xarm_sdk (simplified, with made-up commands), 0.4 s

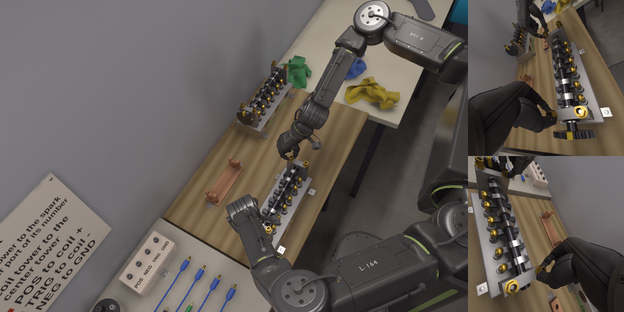R 474 -28 156, -19 -10 -98, 86 46 -21, 2, tips 12 29 104, 14 49 105, 5 38 53, -8 35 48, -18 34 43. L 492 226 156, -8 20 -98, -41 89 21, 2, tips 13 -28 105, 14 -48 105, 5 -38 54, -8 -36 48, -19 -34 44. Base. Camera 275 560 1108, 33 -45 -83, -88 -46 -10
right.set_servo_cartesian([473.6, -28.1, 156.3, -167.7, -0.2, 118.2])
right.set_gripper_position(16)
right.move_thumb(12.3, 29.4, 104.5)
right.move_index(14.3, 49.4, 105.3)
right.move_middle(5.5, 37.7, 53.2)
right.move_ring(-8.3, 34.9, 47.9)
right.move_little(-18.0, 33.9, 43.4)
left.set_servo_cartesian([491.8, 226.1, 155.7, 167.6, 0.5, -155.2])
left.set_gripper_position(22)
left.move_thumb(13.4, -28.3, 104.9)
left.move_index(13.6, -48.5, 105.0)
left.move_middle(5.3, -37.5, 54.2)
left.move_ring(-8.4, -35.6, 48.4)
left.move_little(-18.6, -34.2, 44.2)
base.move(0.0, 0.0, 0.0)

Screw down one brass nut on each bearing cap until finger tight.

right.set_servo_cartesian([474.9, -29.6, 155.5, -168.0, 0.3, 70.5])
right.set_gripper_position(0)
right.move_thumb(17.0, 56.4, 92.4)
right.move_index(17.6, 25.5, 93.4)
right.move_middle(5.5, 38.2, 52.7)
right.move_ring(-8.9, 35.4, 47.4)
right.move_little(-17.8, 34.4, 42.9)
left.set_servo_cartesian([490.2, 224.9, 155.0, 167.8, -0.1, -202.3])
left.set_gripper_position(0)
left.move_thumb(17.3, -56.2, 91.8)
left.move_index(18.0, -25.7, 93.4)
left.move_middle(5.2, -37.5, 53.8)
left.move_ring(-8.4, -36.2, 47.9)
left.move_little(-17.5, -35.2, 43.3)
base.move(0.1, 0.1, 0.0)
